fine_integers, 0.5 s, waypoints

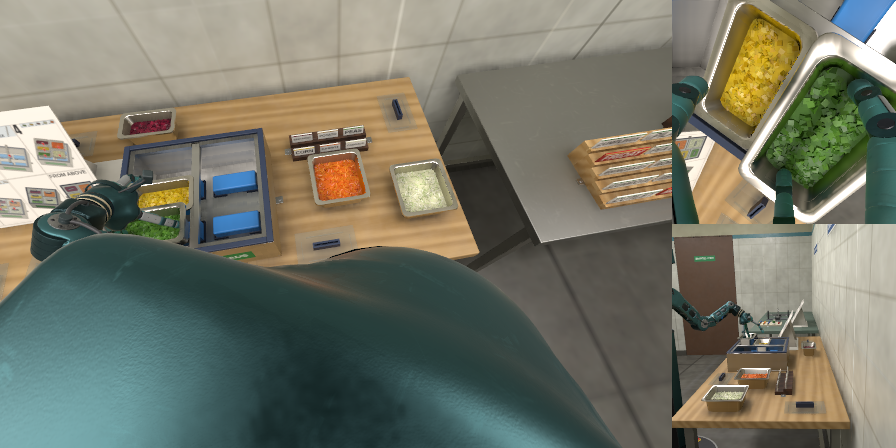R 124 570 165, 25 20 -95, -73 -61 -32, 133, tips 0 -81 152, 63 36 158, -62 36 157. Base. Camera 82 30 782, 35 20 -91, 49 -87 0
12403,56976,16484,-25789,12041,-2110,13336,0,-8080,15214,6271,3621,15754,-6211,3586,15699,0,0,0

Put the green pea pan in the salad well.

12335,56936,14629,-25800,12048,-2077,14780,0,-8088,15210,10332,5998,13003,-10348,5907,13001,9,0,2
